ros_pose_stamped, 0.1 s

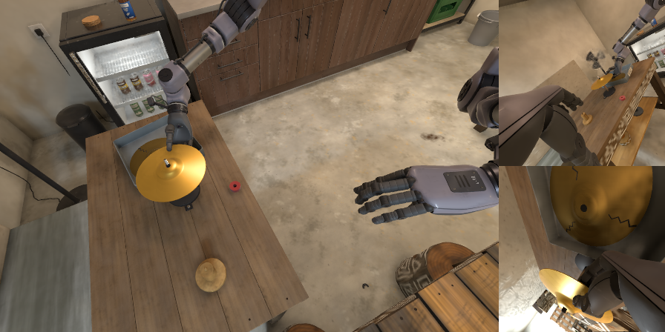R 521 -452 923, 78 58 21, 21 7 -97, 5, tips 15 36 124, 21 57 125, 5 56 124, -11 54 122, -30 56 109. L 477 113 1043, 16 -35 -92, -40 83 -38, 96, tips 15 12 123, 26 -105 124, 5 -106 125, -16 -106 122, -40 -102 103. Base. Camera 767 18 1448, -48 -35 -81, -51 86 -7
right_pose: {position: {x: 0.5206, y: -0.4522, z: 0.9230}, orientation: {x: -0.571, y: 0.261, z: -0.373, w: 0.683}}
right_gripper: {position: 0.0053}
right_thumb: {thumb_x: 0.0153, thumb_y: 0.0361, thumb_z: 0.1240}
right_index: {index_x: 0.0213, index_y: 0.0571, index_z: 0.1251}
right_middle: {middle_x: 0.0050, middle_y: 0.0556, middle_z: 0.1238}
right_ring: {ring_x: -0.0114, ring_y: 0.0544, ring_z: 0.1216}
right_little: {little_x: -0.0299, little_y: 0.0559, little_z: 0.1091}
left_pose: {position: {x: 0.4766, y: 0.1127, z: 1.0434}, orientation: {x: -0.215, y: 0.957, z: -0.191, w: 0.043}}
left_gripper: {position: 0.0960}
left_thumb: {thumb_x: 0.0150, thumb_y: 0.0120, thumb_z: 0.1231}
left_index: {index_x: 0.0259, index_y: -0.1054, index_z: 0.1244}
left_middle: {middle_x: 0.0050, middle_y: -0.1062, middle_z: 0.1253}
left_ring: {ring_x: -0.0161, ring_y: -0.1063, ring_z: 0.1217}
left_little: {little_x: -0.0397, little_y: -0.1020, little_z: 0.1032}
base: {forward: 0.0000, left: 0.0000, turn_left: 0.000}

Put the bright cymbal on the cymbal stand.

right_pose: {position: {x: 0.5189, y: -0.4533, z: 0.9230}, orientation: {x: -0.570, y: 0.261, z: -0.372, w: 0.684}}
right_gripper: {position: 0.0261}
right_thumb: {thumb_x: 0.0153, thumb_y: 0.0241, thumb_z: 0.1240}
right_index: {index_x: 0.0223, index_y: 0.0691, index_z: 0.1250}
right_middle: {middle_x: 0.0050, middle_y: 0.0686, middle_z: 0.1248}
right_ring: {ring_x: -0.0124, ring_y: 0.0674, ring_z: 0.1216}
right_little: {little_x: -0.0329, little_y: 0.0689, little_z: 0.1091}
left_pose: {position: {x: 0.4766, y: 0.1127, z: 1.0434}, orientation: {x: -0.215, y: 0.957, z: -0.190, w: 0.043}}
base: {forward: 0.0000, left: -0.0001, turn_left: 0.000}
